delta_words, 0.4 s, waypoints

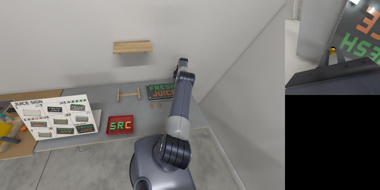R 344 692 715, 1 100 0, -67 0 -74, 25. Base. Head -8 52. Camera 749, 0 79 61, 100 0 0

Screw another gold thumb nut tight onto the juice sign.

R left 1 cw 52 close 10 B500500500 E500500
